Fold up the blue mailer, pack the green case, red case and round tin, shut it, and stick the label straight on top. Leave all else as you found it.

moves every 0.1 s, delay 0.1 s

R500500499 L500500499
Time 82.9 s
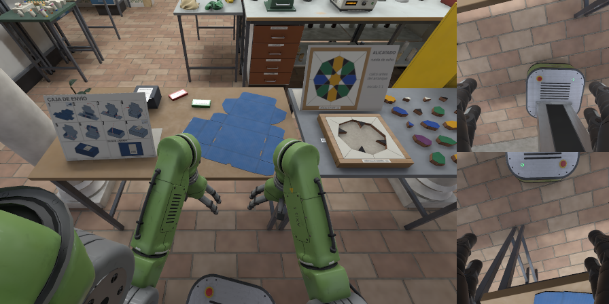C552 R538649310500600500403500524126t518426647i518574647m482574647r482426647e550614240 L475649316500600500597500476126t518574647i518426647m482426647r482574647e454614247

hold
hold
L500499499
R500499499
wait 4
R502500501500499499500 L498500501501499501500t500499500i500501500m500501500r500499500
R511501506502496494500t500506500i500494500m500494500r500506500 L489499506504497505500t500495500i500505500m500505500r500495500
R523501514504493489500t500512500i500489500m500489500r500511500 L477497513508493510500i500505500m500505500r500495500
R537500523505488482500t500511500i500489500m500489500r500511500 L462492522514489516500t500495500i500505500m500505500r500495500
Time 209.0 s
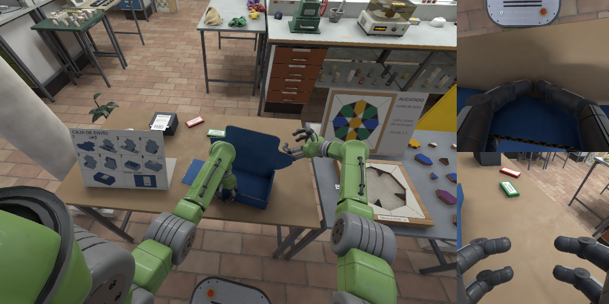C552 R568660386446552566564475572044t518470631i518530631m482530631r482470631e572613276 L499695342504599484403508524003t518509647i518491646m482490646r482509646e467624282

R502500472499496504500
R498501463498493507500 Lr500524508
R492502461497491509500 Li500501500
R486504464497488511500
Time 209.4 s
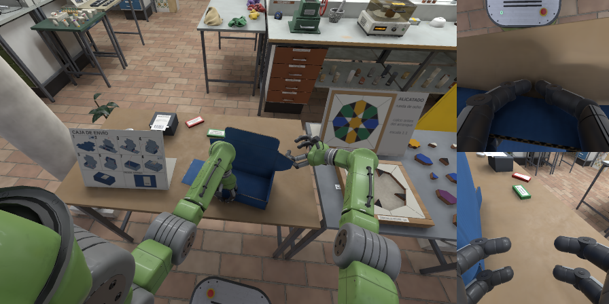C552 R567660372436548560560482578044t518470631i518530631m482530631r482470631e572615268 L499695342504599484403508524003t518509647i518490647m482490646r482509646e467624282

R483505470497487511500
R479506478497486511500 Lr500524507
R477506484497487510500
R475503491498488508500e502504512 Le500502502
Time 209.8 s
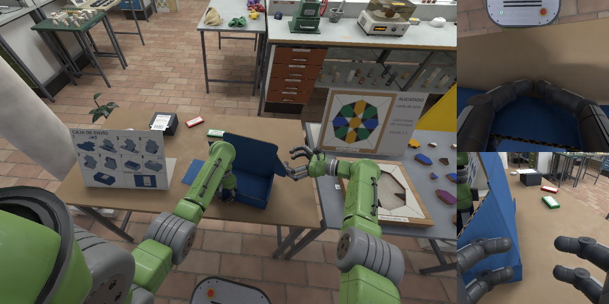C552 R560661363421540547549492587043t518471631i518530631m482530631r482470631e573616268 L499695342504599484403508524002t518509647i518491647m482490646r482509646e467624282

R475501495498489507500t500498500e500503512
R476500499498491504500e498500513 Le500502502
R478498504498493502500
R480497506498496500500
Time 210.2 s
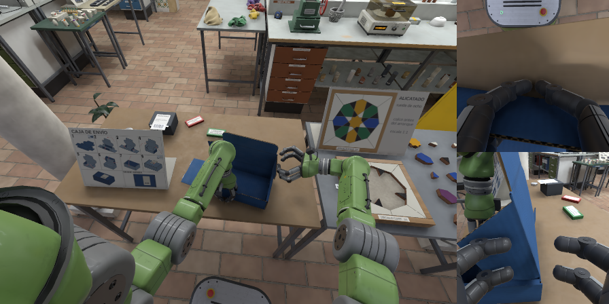C552 R549661361412534533535499594043t518471630i518530631m482530631r482470631e572615274 L499694342504599484403508524002t518509647i518491647m482490646r482510646e467623282

R482497507 Lr500524507
R487498505t500497502
R493499503500500500500
hold
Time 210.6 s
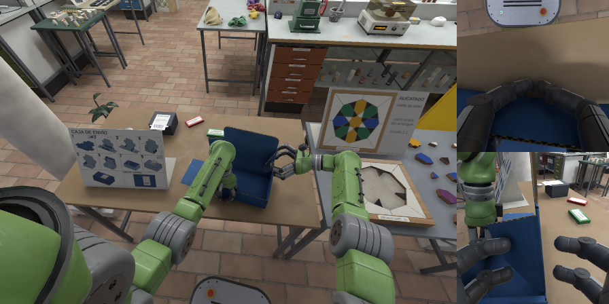C552 R545660363411534532534500594045t518469630i518530631m482530631r482470631e571614276 L499694342504599484403508524002t518509647i518491647m482490646r482510647e467623282

hold
hold
R494500502t500503501i500497500m500497500r500503500
R490500504t500506500i500495500m500495500r500505500
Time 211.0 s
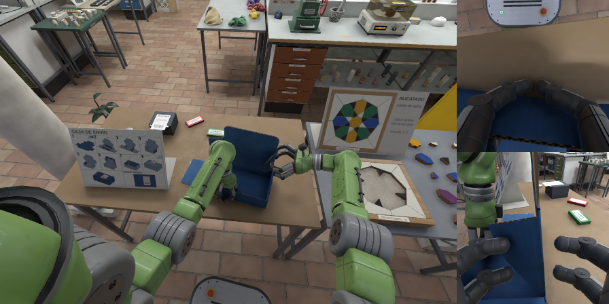C552 R544659363411534532534500594044t518470630i518530631m482530631r482470631e571614276 L499694342504599484403508524002t518509647i518491647m482490646r482510647e467623282

R488500506t500501500i500495500m500495500r500505500 Lr500523507
R488500507i500495500m500495500r500505500
R490500506i500495500m500495500r500505500
R492501506i500495500m500495500r500505500
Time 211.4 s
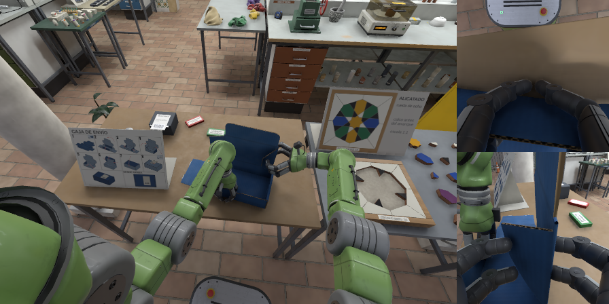C552 R540659365411534532533500594037t518471630i518524631m482524631r482477631e569614277 L499694342504599484403508524002t518509647i518491647m482490646r482510646e467623282

R493501506i500495500m500495500r500505500
R494500505i500495500m500501500r500505500
R495500505i500495500m500502500r500505500
R496500505i500495500r500499500 Lr500523507
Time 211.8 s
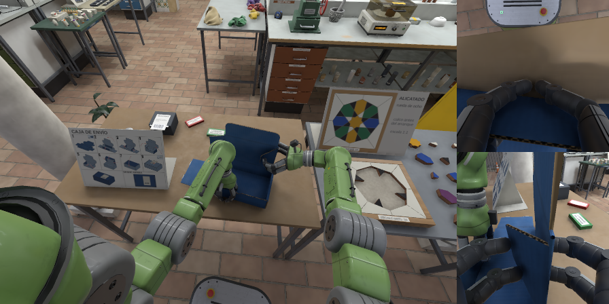C552 R538660368411534532534500594031t518471630i518518631m482522631r482482630e569614279 L499694342504599484403508524002t518509647i518491647m482490646r482510647e467623282

R497500504t500505500i500498499m500495499r500502499
R498500503t500507498i500496497m500491497r500505497
R499500503t500508498i500494496m500489496r500509496
R499500503
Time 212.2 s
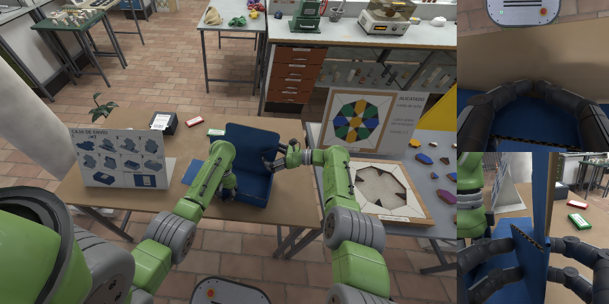C552 R538660369411534532534500594021t518477629i518514629m482515629r482483629e569614280 L499694342504599484403508524002t518509647i518491647m482490646r482510646e467623282

Rt500505499i500493498m500493498r500509497
Rt500505500
Rt500504500i500495499m500495499r500507498
Rt500504500i500495499m500495499r500507499
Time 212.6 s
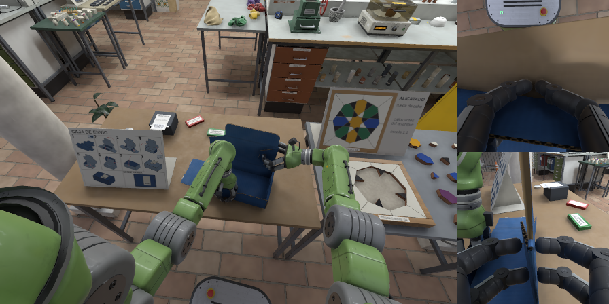C552 R538660369411534532534500594010t518483629i518509628m482510628r482489628e569614281 L499694342504599484403508524002t518509647i518491647m482490646r482509646e467623282

Rt500504499i500494499m500494499r500507498
hold
Rr500508497
hold
Ri500497498m500496498r500506497
R499500500t500501500i500499499m500499499r500502499
R500500499t500499500i500501500m500501500r500499500
R500500498t500498500i500501500m500501500r500498500
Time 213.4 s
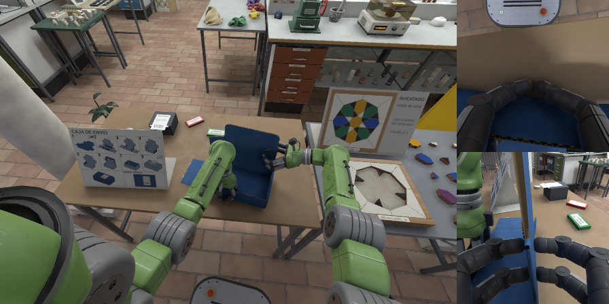C552 R538660369411534532534500594006t518486629i518508629m482510629r482489630e569614281 L499694342504599484403508524002t518509647i518491647m482490646r482509646e467623282

R501500497t500497500i500502500m500502500r500497500
R504500495i500502500m500502500r500497500
R509500493t500495501i500507500m500507500r500494500
R514501491t500494502i500511500m500509500r500494501
